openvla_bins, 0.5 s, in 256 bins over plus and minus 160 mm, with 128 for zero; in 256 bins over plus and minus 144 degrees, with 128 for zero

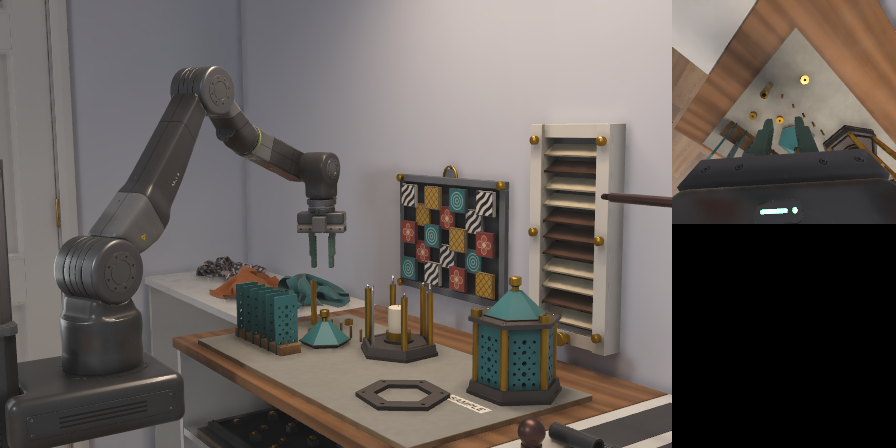R -32 91 1971, 2 99 12, 99 0 -16, 30. Base. Camera 1325, -1 -99 -12

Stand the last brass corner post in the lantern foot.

111 142 160 128 128 128 70 128 128 128
